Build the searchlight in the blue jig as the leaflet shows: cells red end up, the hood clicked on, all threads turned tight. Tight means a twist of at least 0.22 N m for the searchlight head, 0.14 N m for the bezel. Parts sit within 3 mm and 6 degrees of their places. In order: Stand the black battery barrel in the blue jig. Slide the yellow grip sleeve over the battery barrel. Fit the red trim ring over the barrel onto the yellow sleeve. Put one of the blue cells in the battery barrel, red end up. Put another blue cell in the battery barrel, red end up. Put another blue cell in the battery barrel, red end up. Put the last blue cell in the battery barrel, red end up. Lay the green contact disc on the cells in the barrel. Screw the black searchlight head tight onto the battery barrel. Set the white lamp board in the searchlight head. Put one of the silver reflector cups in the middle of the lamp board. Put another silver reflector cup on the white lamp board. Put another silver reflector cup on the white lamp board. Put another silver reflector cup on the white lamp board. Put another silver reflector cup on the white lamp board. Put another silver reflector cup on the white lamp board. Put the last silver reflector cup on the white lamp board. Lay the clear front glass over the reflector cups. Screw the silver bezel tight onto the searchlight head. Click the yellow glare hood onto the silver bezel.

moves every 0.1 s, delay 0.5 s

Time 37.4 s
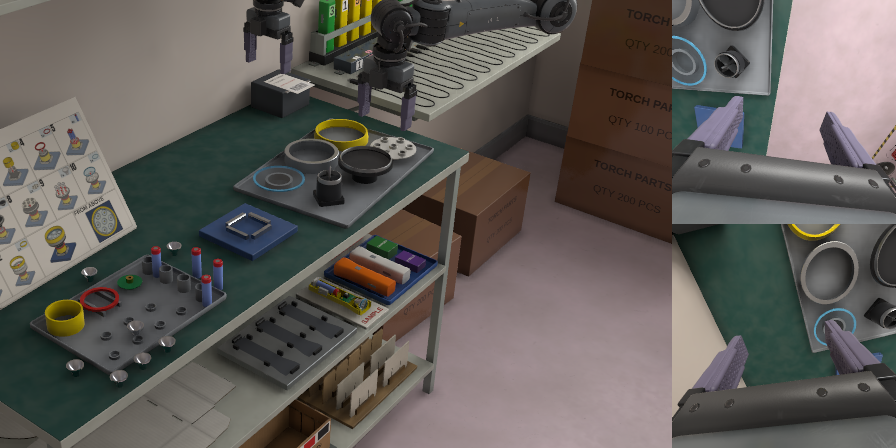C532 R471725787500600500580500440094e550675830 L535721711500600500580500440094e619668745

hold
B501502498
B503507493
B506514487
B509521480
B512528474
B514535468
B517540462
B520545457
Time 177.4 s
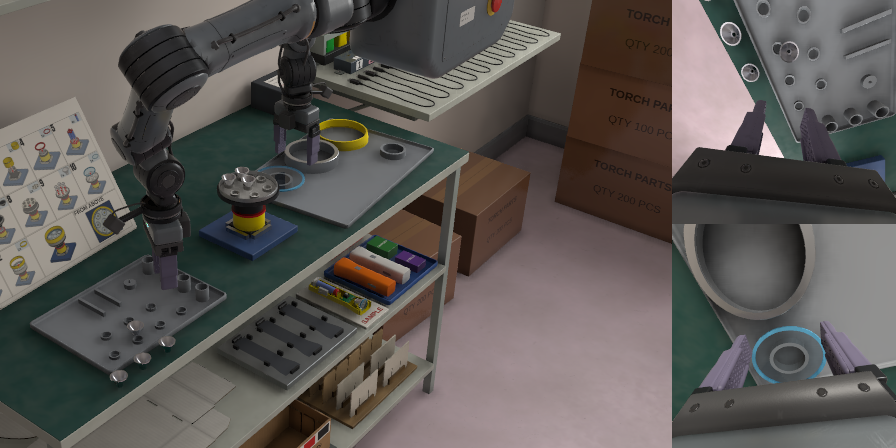C532 R489768757500600499580499440084e532647789 L434756603500600501462499593043e451630554

L498514493
L500505498499500500500
hold
hold
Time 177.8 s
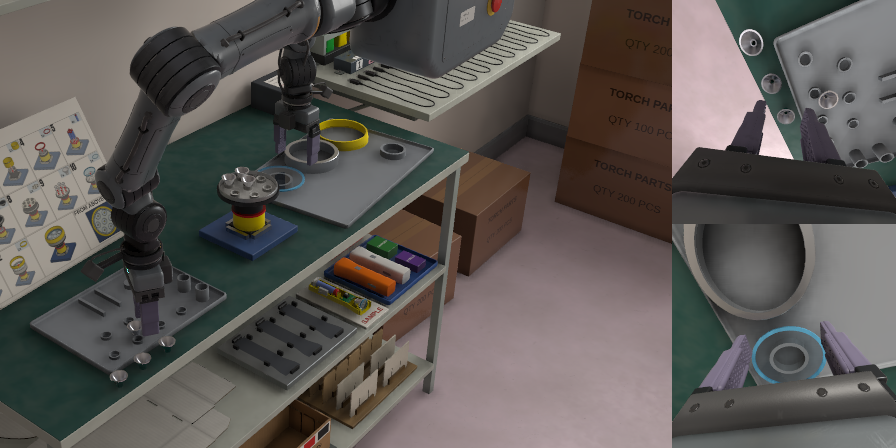C532 R489769757500600499580499440084e532647789 L429765585500600501462499593043e452631553

L499507501500500500496
L499515501
L499516501
L500513501
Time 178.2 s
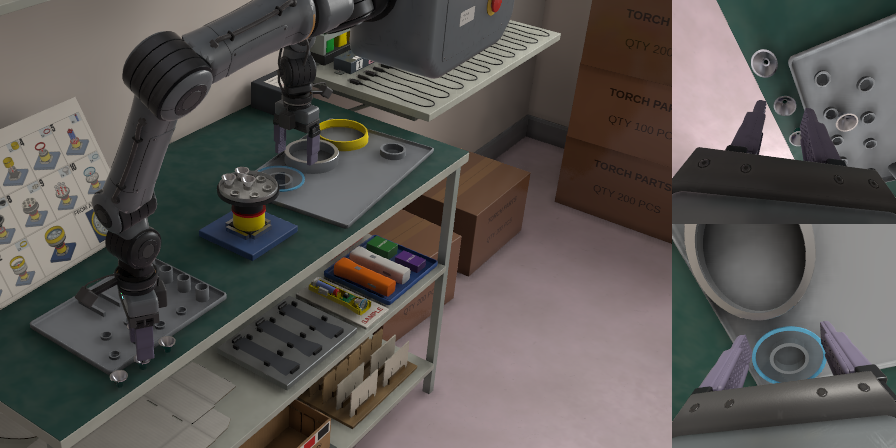C532 R489769757500600499580499440084e532647789 L428771581500600500463500593043e449633556

L500507500
L500502500500500501500
hold
L501500499500500500489
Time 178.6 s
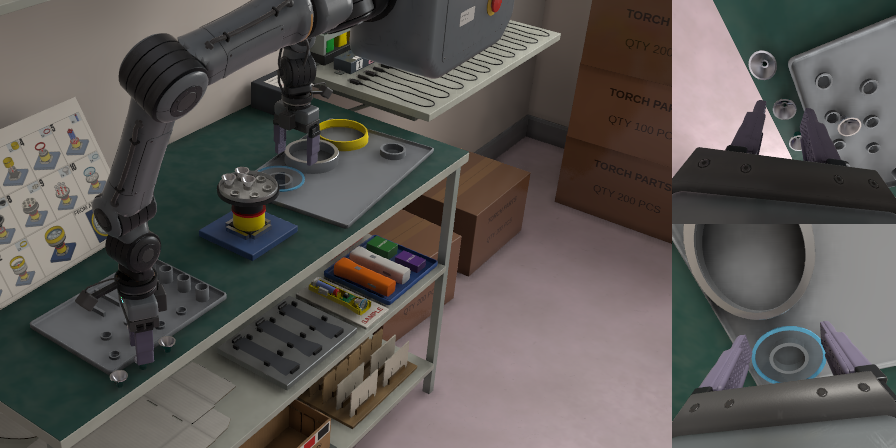C532 R489769757500600499580499440084e532647789 L428774581500600500463500593043e447635558

L500500500
L500500500500500500497
hold
hold
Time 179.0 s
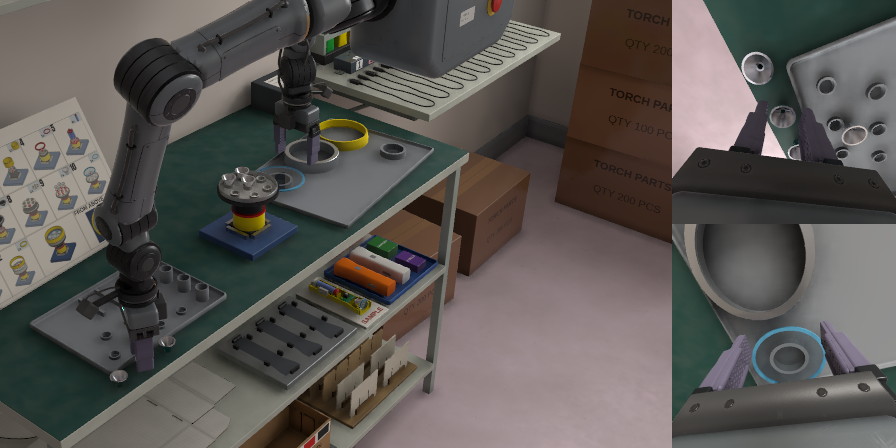C532 R489768757500600499580499440084e532647789 L428778581500600500463500593039e445638561

L500489500
L501478502
L505471513
L511469527
R500500501 L515472539
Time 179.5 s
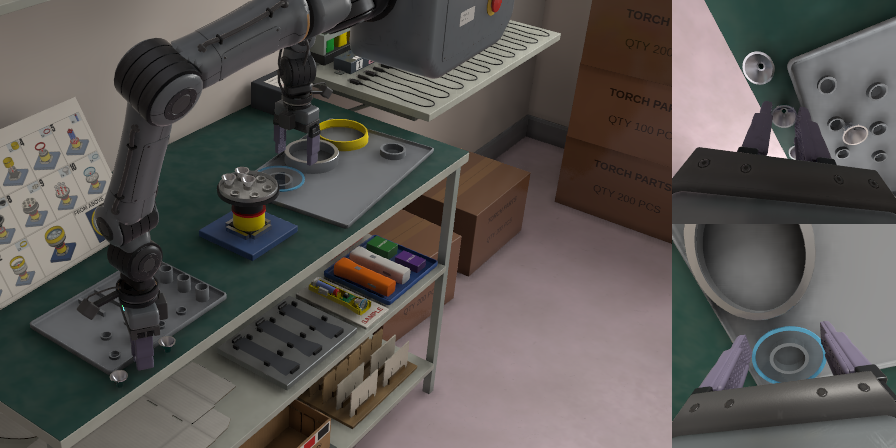C532 R489769757500600499580499440084e532647789 L428778581499600500463500593030e445638561

L518477544
L519481548
L520483549
L520484549
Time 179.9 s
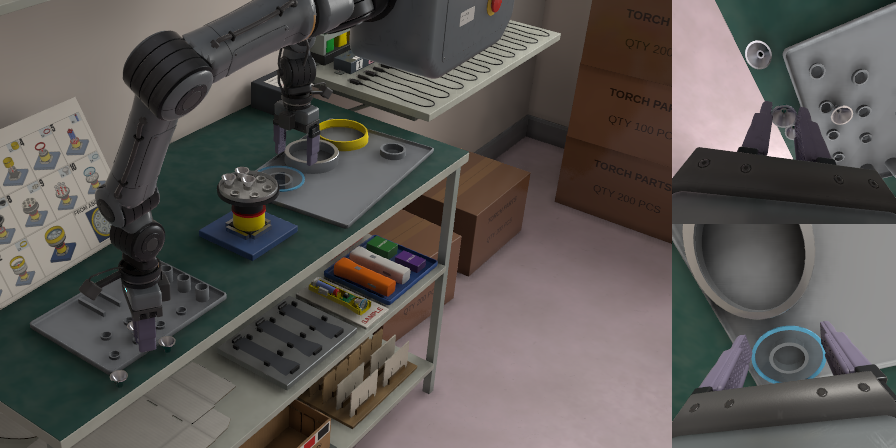C532 R489769757500600499580499440084e532647789 L430768585499600500463500593030e449633556

L520485549
L520486549
L520487550
L521488549
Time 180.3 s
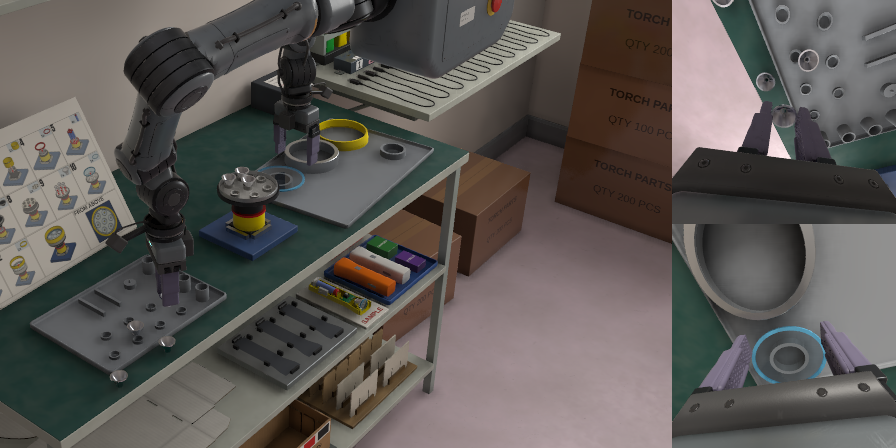C532 R489769757500600499580499440084e532647789 L439757607499600500463500593030e448632557

L521488549
L520488550
L520489550e475512558
L521490550e479511562
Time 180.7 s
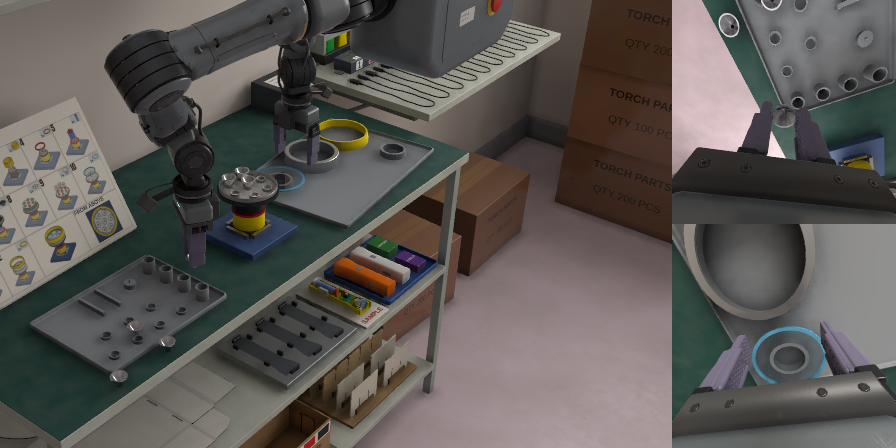C532 R489769757500600499580499440084e532647789 L447751626499600500463500593030e441636564

L521490550e484510564
L521491550e489507565
L521492550500500499500e493497569
L521493550e497489572
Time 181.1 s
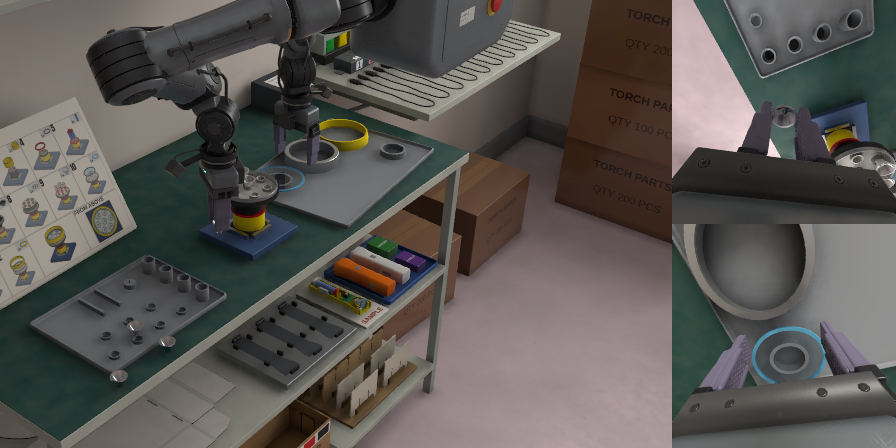C532 R489769757500600499580499440084e532647789 L457746648499600500463500593030e430642584

L520495549e503488568
L517499540e507496550
L512502530e508502533
L507502515
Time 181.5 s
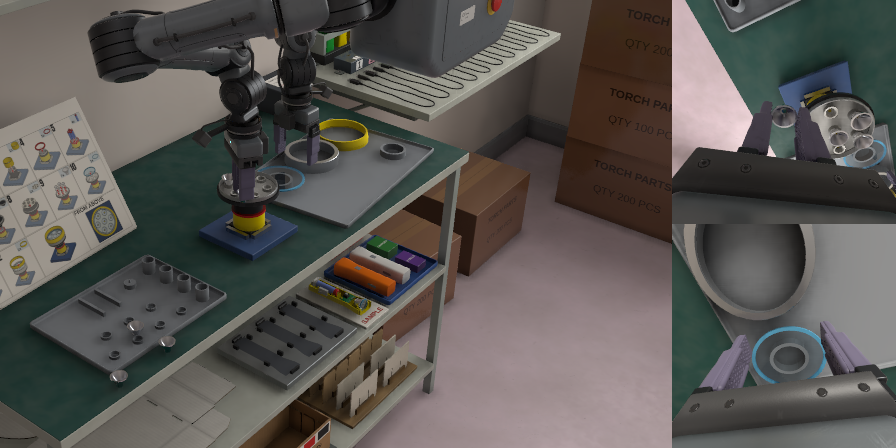C532 R489769757501600499580499440084e532647789 L467742669500600500463500593030e423647613

hold
hold
hold
L499508500
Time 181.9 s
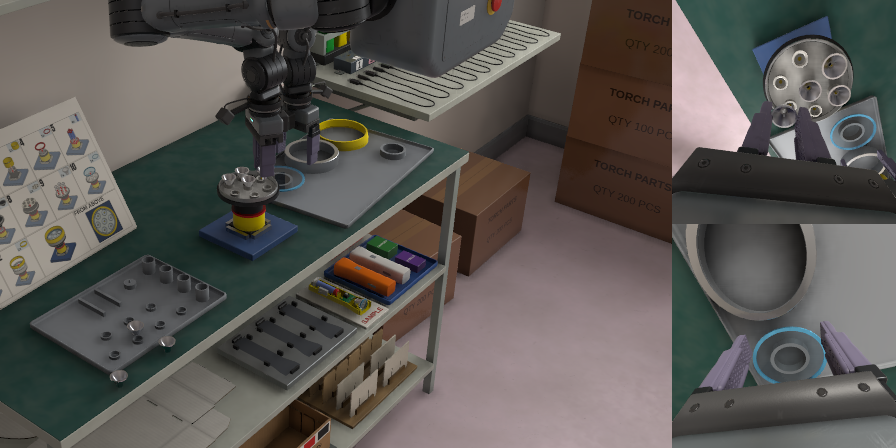C532 R489769757500600499580499440084e532647789 L475741690500600500463500593030e426643644

L499515500
L500516499
L500513500
L500511500
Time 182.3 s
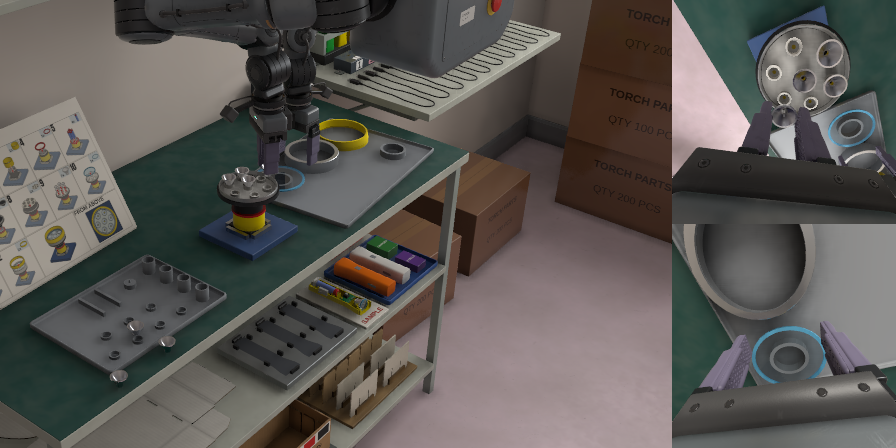C532 R489769757500600499580499440084e532647789 L476741691500600500463500593030e426644645

L499509500
L500505500
hold
hold
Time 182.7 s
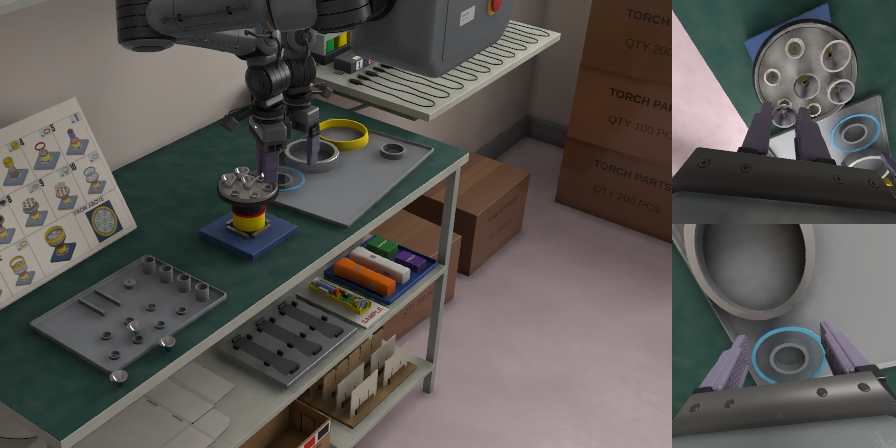C532 R489769757500600499580499440084e532647789 L476746691500600500463500593030e427647644

L500501500500500500504
hold
hold
hold
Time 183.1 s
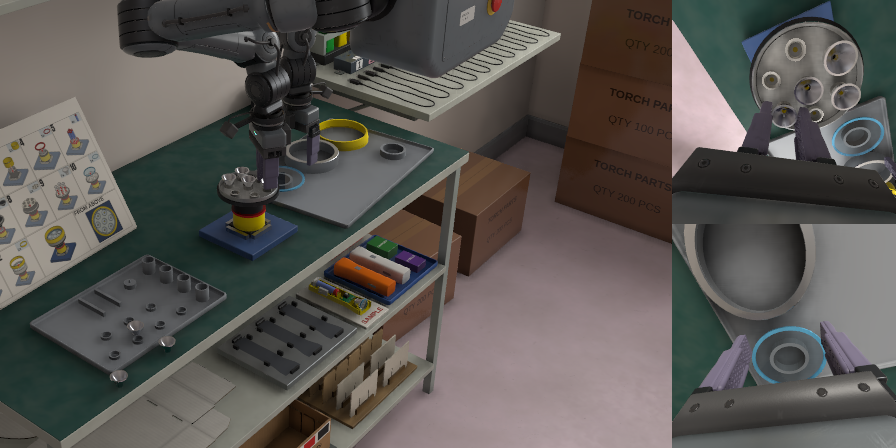C532 R489769757500600499580499440084e532647789 L476749691500600500463500593030e428649644

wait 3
L500487500
L499476497500499500500
L491480480500496500500
L483490462500494500509
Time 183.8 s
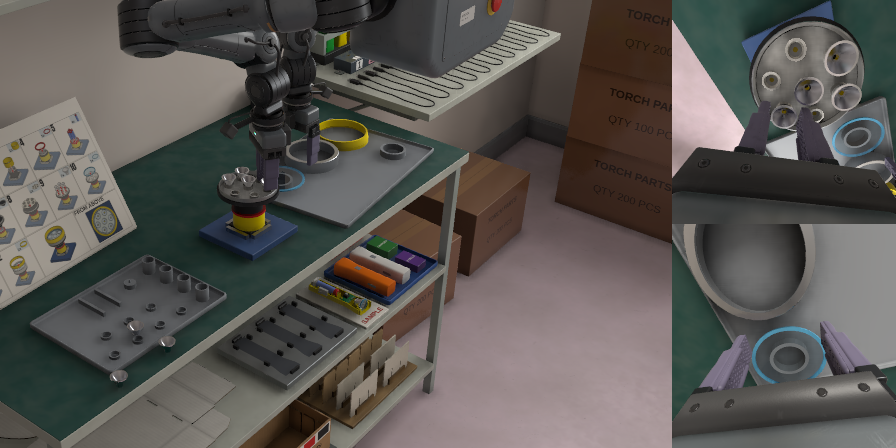C532 R489769757500600499580499440084e532647789 L476750691500600500463500593034e428649644

L479498451500493500500e490490446
L479502449500492500500
L479504449500492500500
L479505448500492500500
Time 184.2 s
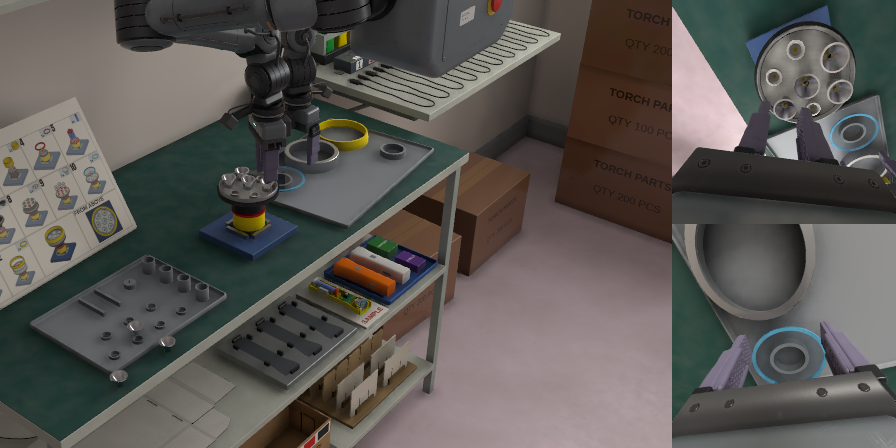C532 R489768757500600499580499440084e532647789 L475743690500600500462500592034e427646644

L478505449500492500500
L478506449499492500500e516489437
L478507450500492500500e522487440
L478507450500492500500
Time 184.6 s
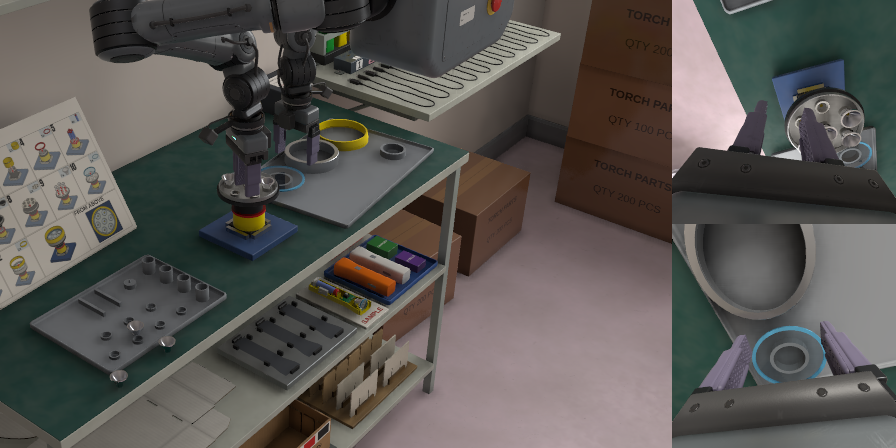C532 R489768757500600499580499440084e532647789 L466742669500600500451500587043e422642621

L479508449500493500500
L479508450500493500500
L478509450500492500500
L478510450500492501500
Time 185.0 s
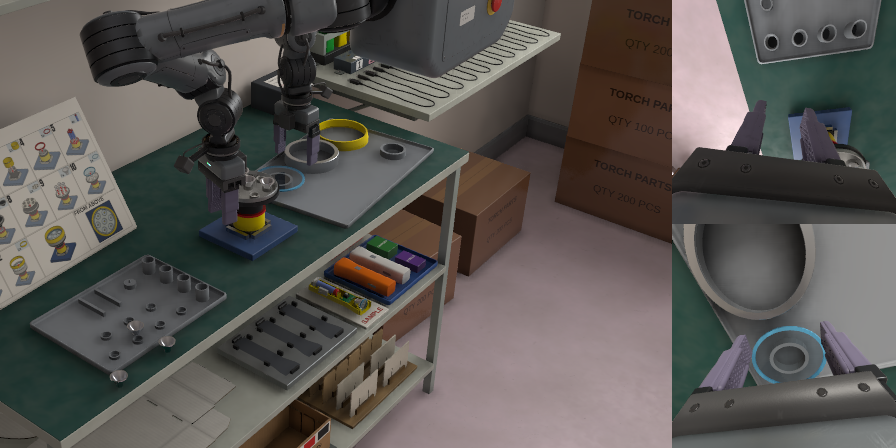C532 R489769757500600499580499440084e532647789 L456745646500600500441500581043e426639592

L479510449500492501500
L479511450500492500500
L479512451500492500500
L478513452500492500500
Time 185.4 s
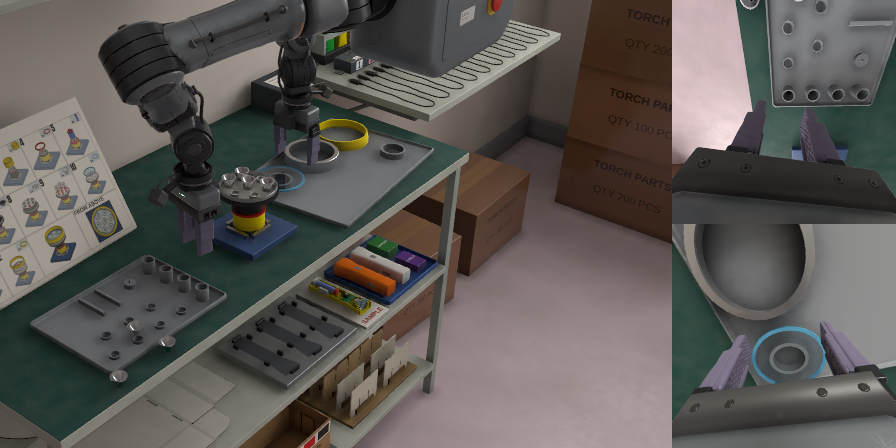C532 R489769757500600499580499440084e532647789 L445748624500600500432500573043e439633567

L479515451500492500500
L479517452500492500500
L480521453499492500500
L482524457500492501500
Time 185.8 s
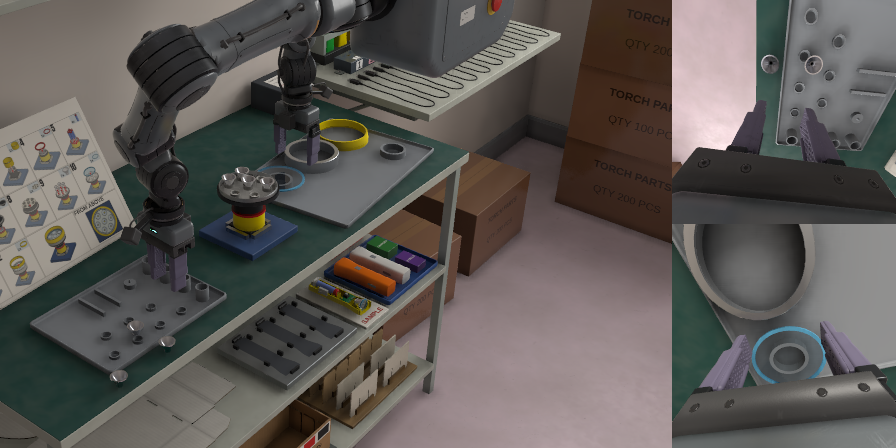C532 R489769757500600499580499440084e532647789 L436753602500600500424500564043e451630554

L487525469500494501500
L492524481500495500500
L496515493
hold
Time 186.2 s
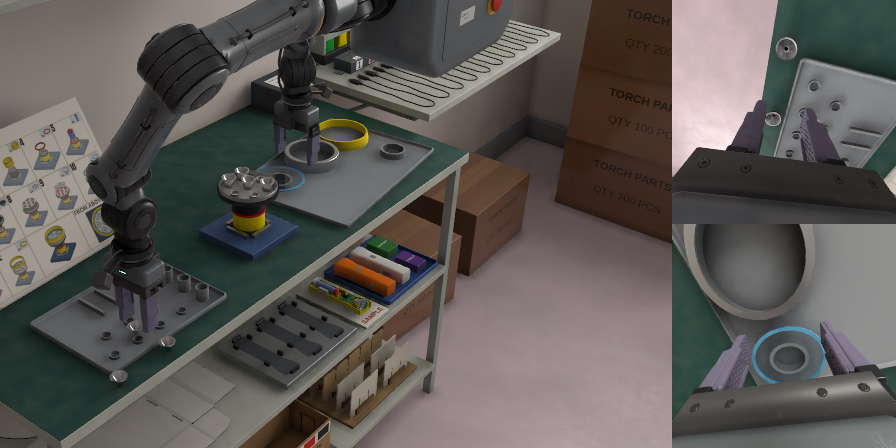C532 R489769757500600499580499440084e532647789 L425762578500600500415500553043e454629551

L500500499
hold
L500501500499500500496
L499507500
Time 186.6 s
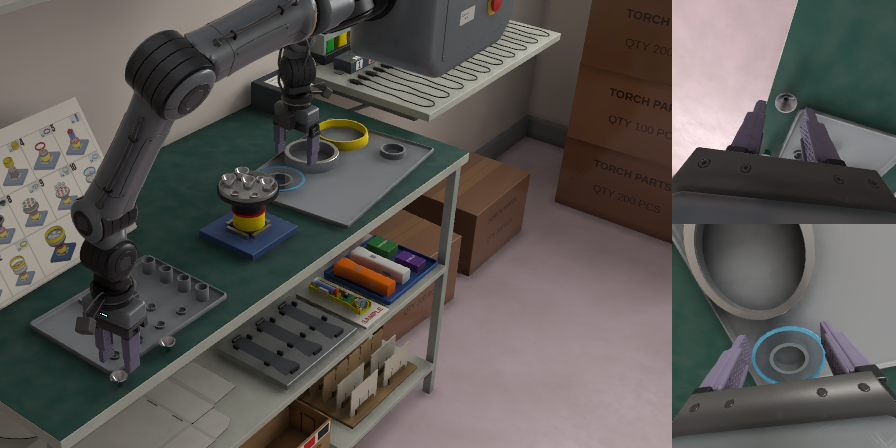C532 R489769757500600499580499440084e532647789 L420771569500600501412500547043e450632555

L499514500
L500516500
L500513501e497511505
L500507501e499508502
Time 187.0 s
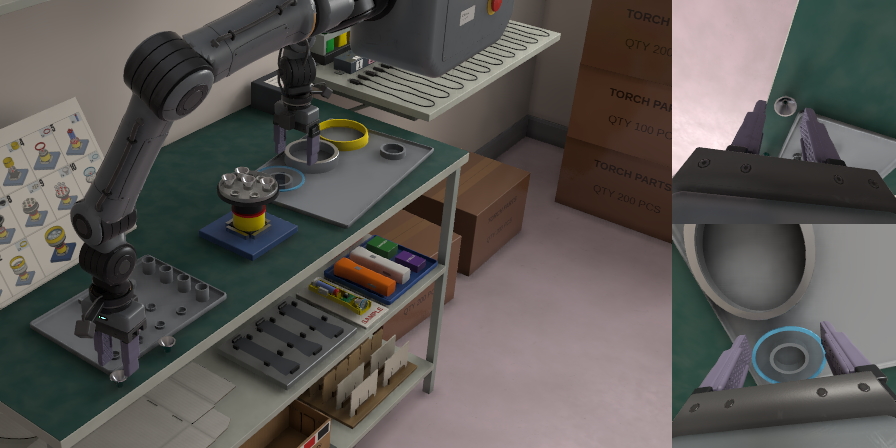C532 R489769757500600499580499440084e532647789 L420771569500600500412500547043e450633556

L500503499
L499500500500501501500
L500500500500500501489
L500500500500500500500
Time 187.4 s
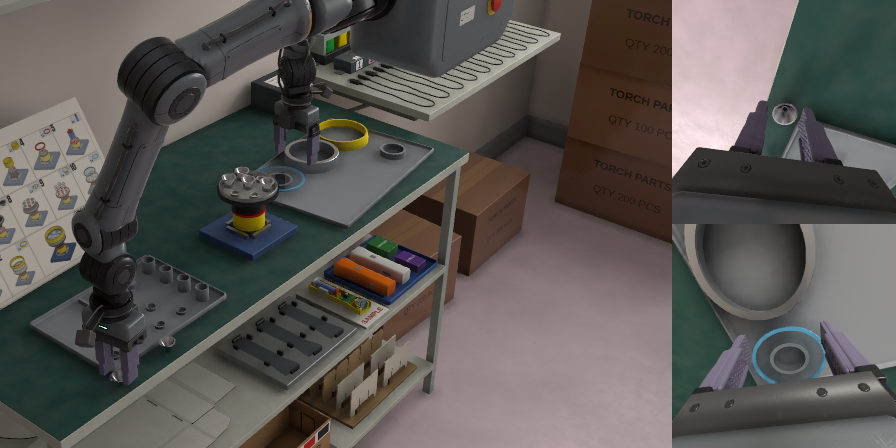C532 R489769757500600499580499440084e532647789 L420777569500600500412500547039e447636559

hold
hold
hold
hold
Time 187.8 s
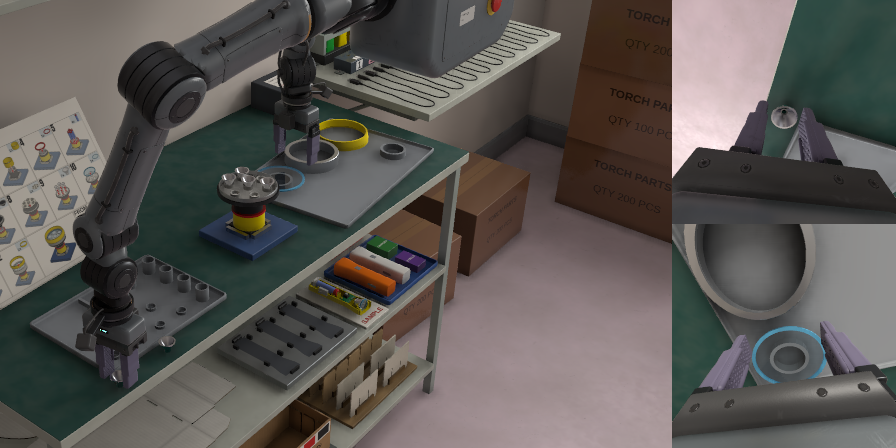C532 R489769757500600499580499440084e532647789 L420778569500600500412500547039e447638559

hold
L500500500500500500497
hold
hold
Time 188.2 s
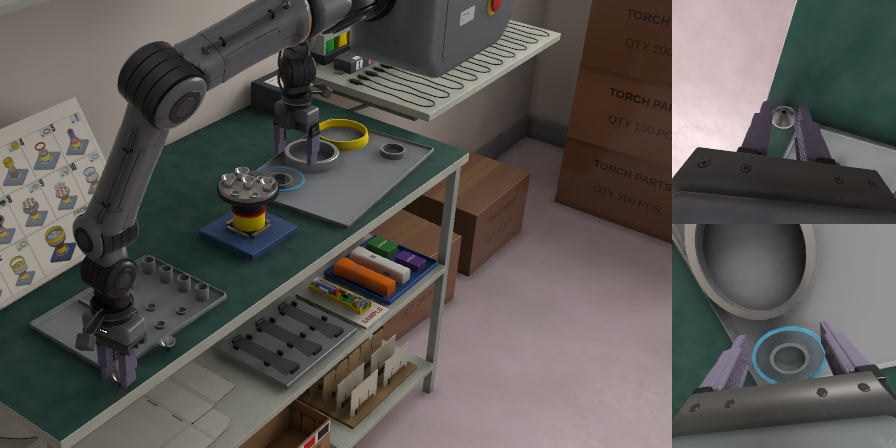C532 R489769757500600499580499440084e532647789 L420778569500600500412500547030e447638559

L500489500
L501478502
L505472512500498500500
L511471525500497500500
L515474536500496500500
L517478542500496500500
L518481545500496500500
L519483545500496499500
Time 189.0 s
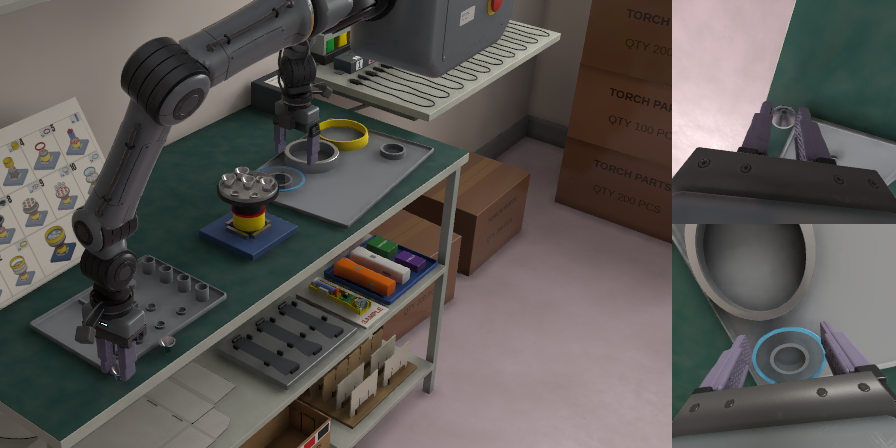C532 R489769757500600499580499440084e532647789 L420772570500600499412500547030e450633555

L519485546500496499500
L518486546500496500500
L519487547501496500500
L519488547501496500500
